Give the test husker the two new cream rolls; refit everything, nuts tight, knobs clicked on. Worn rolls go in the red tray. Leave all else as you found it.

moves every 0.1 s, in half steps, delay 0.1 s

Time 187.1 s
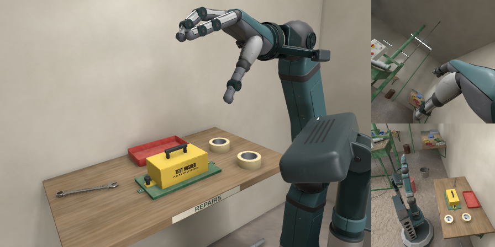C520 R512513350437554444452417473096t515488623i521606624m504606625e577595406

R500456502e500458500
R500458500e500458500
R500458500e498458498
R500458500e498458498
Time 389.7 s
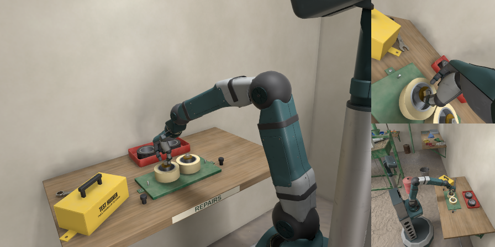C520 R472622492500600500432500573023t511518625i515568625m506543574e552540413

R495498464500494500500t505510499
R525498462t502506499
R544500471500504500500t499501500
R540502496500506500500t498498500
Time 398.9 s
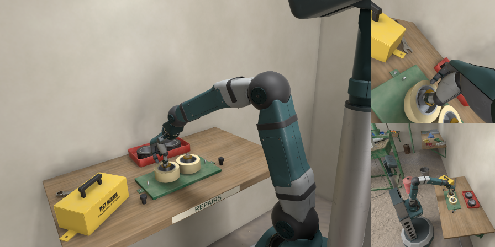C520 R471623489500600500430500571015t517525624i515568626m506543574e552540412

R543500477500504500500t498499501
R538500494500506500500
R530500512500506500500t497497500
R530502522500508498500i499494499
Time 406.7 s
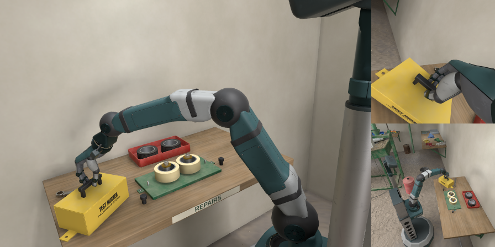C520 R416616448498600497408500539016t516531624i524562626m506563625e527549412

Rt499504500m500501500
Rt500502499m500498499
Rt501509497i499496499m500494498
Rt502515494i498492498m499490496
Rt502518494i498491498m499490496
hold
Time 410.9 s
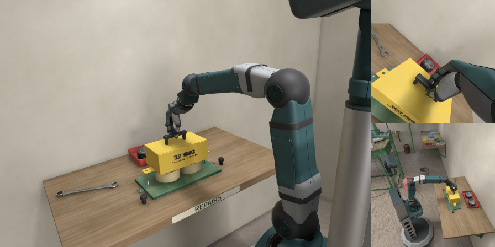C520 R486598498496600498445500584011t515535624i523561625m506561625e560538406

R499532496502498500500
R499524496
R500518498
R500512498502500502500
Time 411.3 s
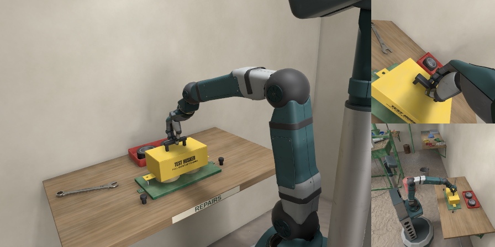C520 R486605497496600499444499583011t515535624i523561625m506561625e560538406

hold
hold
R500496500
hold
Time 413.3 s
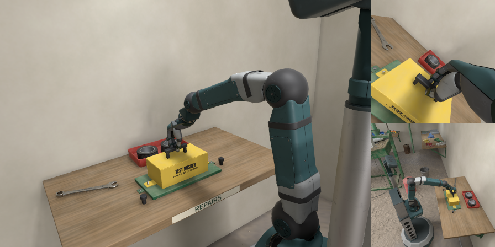C520 R486612497495600500444497583011t515535624i523561625m506561625e559538407

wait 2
R502502500t500508498i500496499m500495498
Rt499500500i500499500m500499500
R500502500500500500500t500498500i500502500m500502500
R500500500t500496500i500504500m500504500
R500490500t500489500i500511500m500511500
R500476500t500481500i500516500m500516500
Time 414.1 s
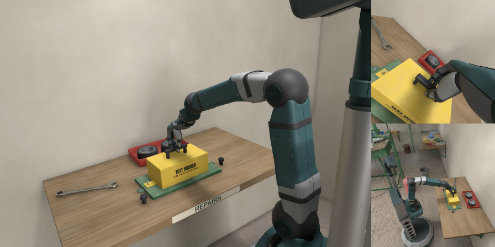C520 R486612497495600501444497583016t515532624i523564625m506563626e560538407

R500460498t500486500i500511500m500512500
R495450495500498500500
R485460482500494500500
R475476467500490498500
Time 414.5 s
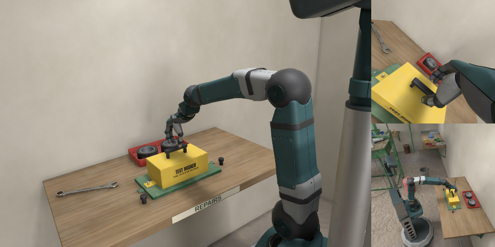C520 R486605496495600501443497582047t515516624i523578625m506578626e561538405

R462500447500484498500
R450522433500478498500
R442540424500476498500
R440552420500476498500
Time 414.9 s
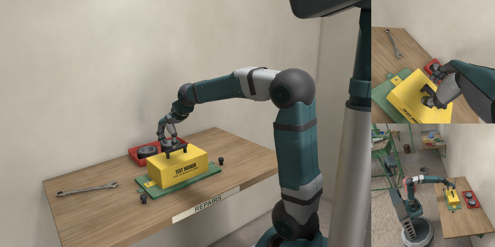C520 R479604486497600500434498575048t515515624i523578625m506578626e562538403

R440560420500476498500
R442564420500476498500
R444566423500476498500
R449564431500478498500
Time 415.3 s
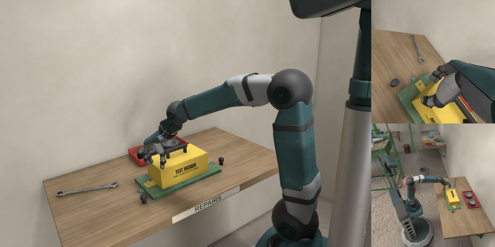C520 R467616470499600500422499562048t515515624i523578625m506578626e560538403

R460556445500484498500
R472544462500490498500
R485524478500494500500
R493508491
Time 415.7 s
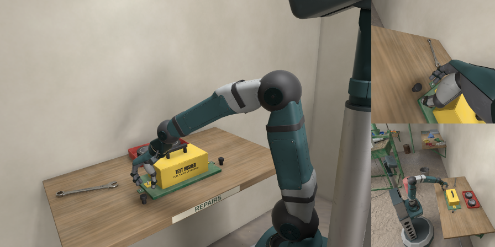C520 R459628458501600500414500552048t515515624i523578625m506579626e554539405

hold
hold
R495510493498500500500t500506500i501495500m500494500
R492520485498498500500
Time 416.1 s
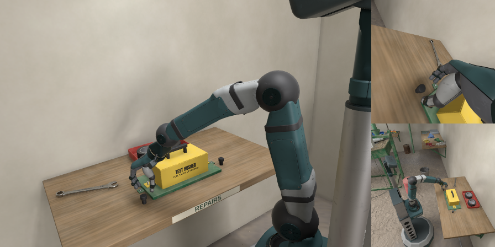C520 R459629457500600500414500551048t515515624i523578625m506578626e554539405

R492528487i500495500m500494500
R495530493500498500500t500504500i500495500m500494500
R497526496t500504500i500495500m500494500
R500518498t500504500i500495500m500494500
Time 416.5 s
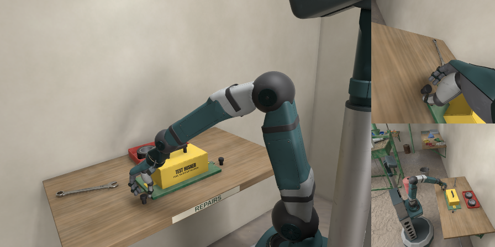C520 R457635455500600499413500550035t515521624i524571625m506571626e551540406

R500510500t500504500i500495500m500494500
Rt500504500i500495500m500494500
Rt500505500i500494500m500494500
Rt500505500i500494500m500494500
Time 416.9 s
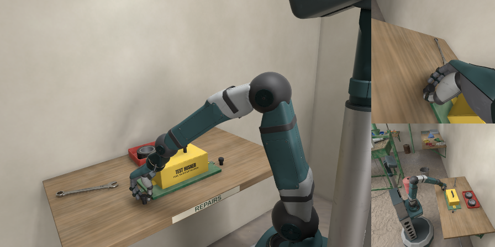C520 R457637455500600500413500550023t515526624i524565626m506563626e550540407

Rt500500499i500494500m500499499
Rt500499500i500494500
Ri500494500
Rt500507499i499498499m500496499
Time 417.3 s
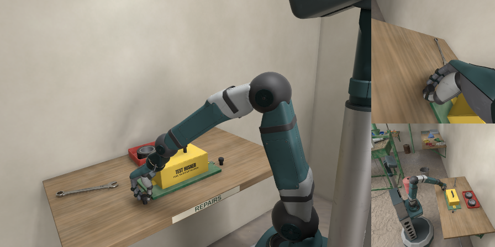C520 R457637455500600500413500550019t515526625i524559626m506561626e550540407

Rt501515497i499497498m500493498
Rm500494498
Rt502514496i499495498m500493497
R500498500
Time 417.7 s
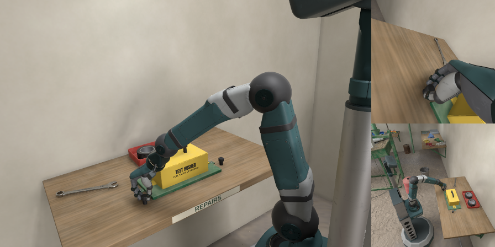C520 R457637455500600500413500550016t515528625i524558626m507560626e550540407

R500490500
R500476502i498494498
R500462516500504500500t501514496m499492497
R503454534500508500500
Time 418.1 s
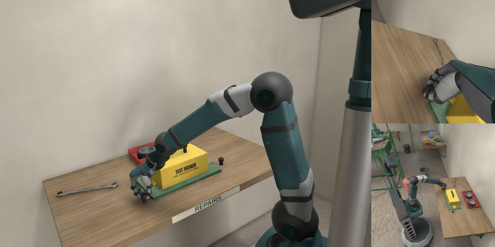C520 R457635455500600500413500550016t516528624i524558625m507560625e551540406

R503454562500512500500t501515496
R506460584500516500500
R507478588500516500500
R507496576500512500500t501516495i499493497m499491496
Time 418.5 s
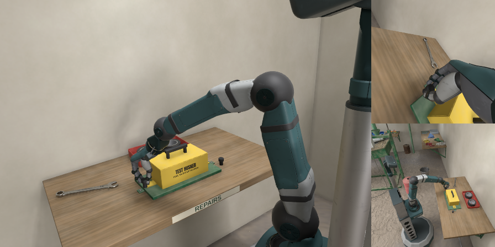C520 R457625467500600499418500557015t516528624i524558626m506560626e551540408

R505514550502508500500t501518495i499492497m499490496
R504524526m500490495
R503518510
hold
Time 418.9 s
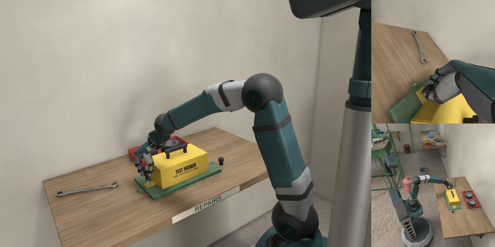C520 R458627478500600500422500562015t516529624i524557625m506560625e547541413

hold
hold
R497500505500502500500
R495500507
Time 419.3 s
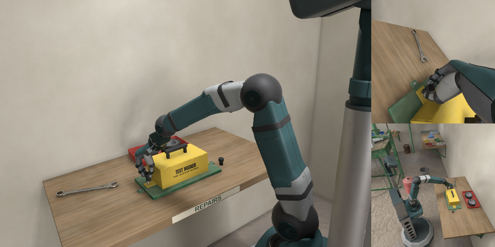C520 R458628478500600500422500562015t516528624i524557625m507560625e547541413

R497502505
R500504502
R500504500
R500506500
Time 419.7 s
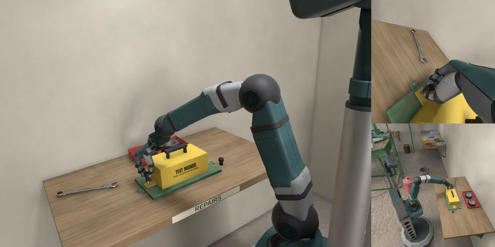C520 R457629479500600500422500563015t516528624i524557625m507560625e546542414

R500508500
R500508500
R500504500500500500500
hold
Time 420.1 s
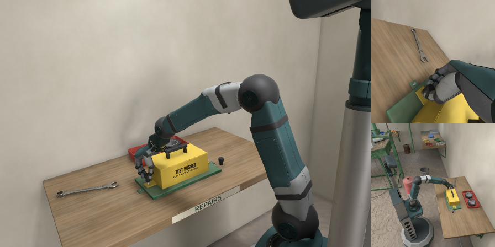C520 R457630479500600500422500563015t516528624i524557625m507560625e545542414

hold
R500504500
R500508500
R500510500
R500508500
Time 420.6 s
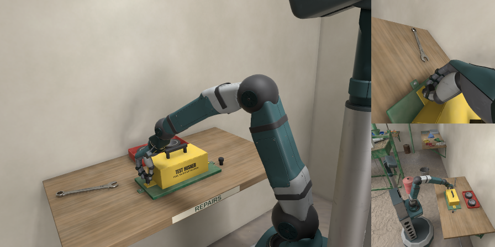C520 R457631479500600500422500563015t516528624i524557625m507560625e545542414

hold
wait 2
R500500500t500510498i499497499m499495498
R500502500t500501500i500499500m500499500
Rt500498500i500502500m500502500
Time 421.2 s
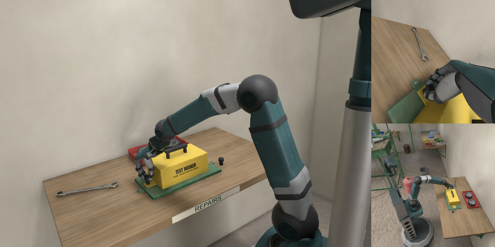C520 R457632479500600500422500563015t516528624i524557625m507560625e545542414

R500498500t500496500i500504500m500504500
R500492500t500491499i501514499m500512499
R500486500i500514500m500512500
R500482500t500498500i499509500m500507500
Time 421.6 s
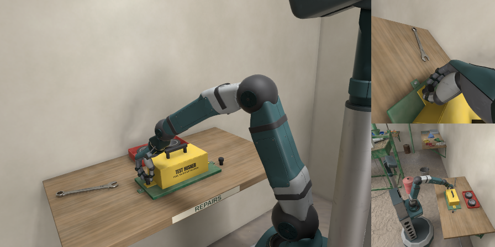C520 R457632479500600500422500563026t515523625i525563625m507566625e545542414

R500480502
R493486507
R484494514
R478500517
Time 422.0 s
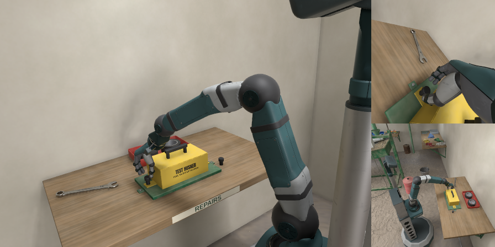C520 R457628480500600500422500563037t516521624i524572625m507573625e546542414

R480500517
R489504510
R496508503
R500514500
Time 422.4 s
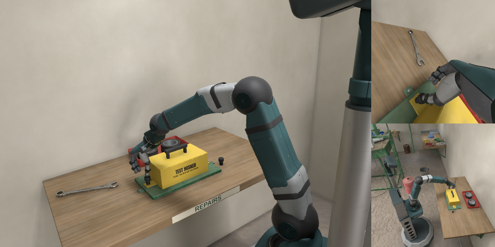C520 R453628483500600500422500563037t516521625i524572625m507573625e542544417

R500520500
R500528500
R500534500t499501500
R500536500
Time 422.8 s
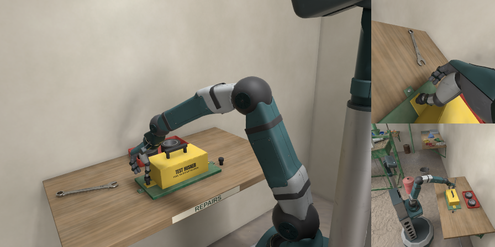C520 R453629483500600500422500563037t516520624i524572625m507573625e541544417

hold
Rt500501501
hold
Rt501501501
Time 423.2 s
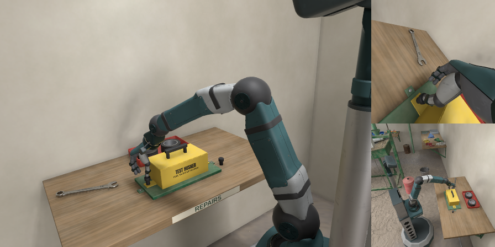C520 R453629482501600499422501563036t514521624i524572625m507573625e541544417

hold
R503532504
R503520504
R500508502
R500498502t501500501
R502488500t501501501
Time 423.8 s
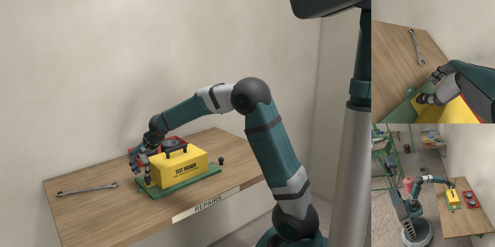C520 R453629483501600499422502563036t515521624i524572625m507573625e541544417

R511488492
R522494483t500499500
R523500480t500499499
R520504483
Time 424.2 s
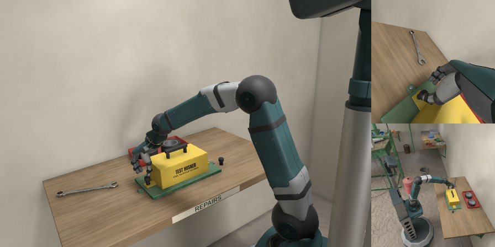C520 R456627480500600500422500563036t515522625i524572625m507573625e544543415

R513510490
R505514495
R500518500
R498518500
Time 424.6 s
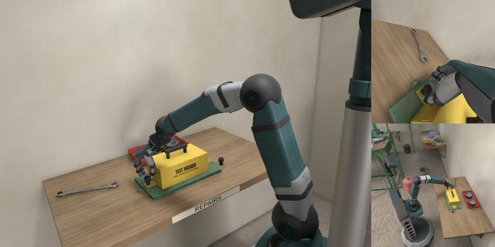C520 R458630478500600500422500563036t515521624i524572625m507573625e546542413

R500514500
R500510500
R500506500
hold
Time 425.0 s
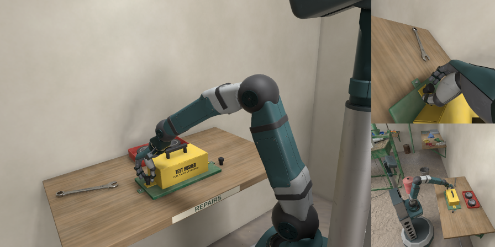C520 R458632478500600500422500562036t515521624i524572625m507573625e545542414

hold
Rt500504500i500496500m500495500
hold
Rt500504500i500496500m500495500
Rt500503500i500496500m500495500
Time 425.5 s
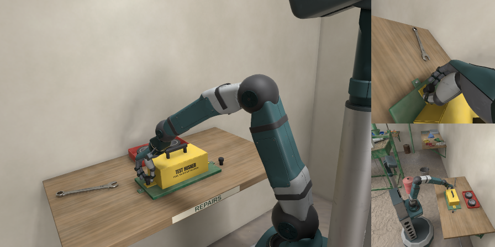C520 R458633478500600500422500562029t516524624i524569625m507568625e545542414

Rt499503500i500496500m500495500
Rt499503500i500496500m500495500
Rt500504500i500496500m500499500
Rt500504500i500496500
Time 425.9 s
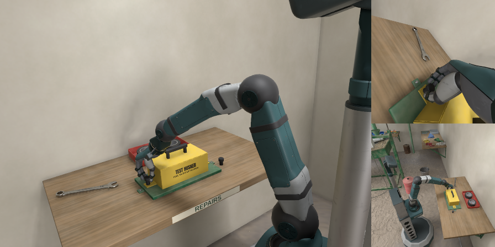C520 R458632478500600500422500562021t515528624i524564625m507564626e545542414

Rt500504500i500496500
Rt500499500
Rt501505498m499495498
Rt501513496i499495498m499492497
hold
Ri499494498
Rt501512497
hold
Rm500493497
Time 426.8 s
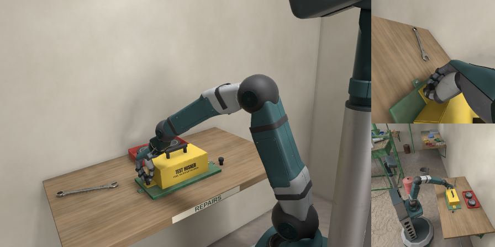C520 R458633478500600500422500562015t515531624i524561625m506563625e545542414

R500498500t501513496
R502496500i499494498m500492497
R502496500502498500500i498493498
Rt501514496
R500496500500500500500t501516495i498492497m499491497
Ri499491497
hold
Rt500516495m500491496
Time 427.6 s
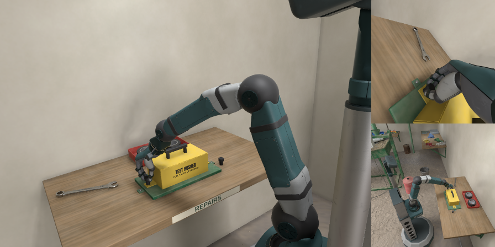C520 R458632478500600500422500562015t516531624i524561625m506563626e545542414

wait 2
R502498500t500508498i499496499m500495499
Rt500501500i500501500m499500500
Rt500498500i500502500m500502500
R500496500t500496500i500504500m500504500
R500488500t500490500i500511500m500510500
R500478500t500486500i500516500m500514499
R502460500i500512500m500510499
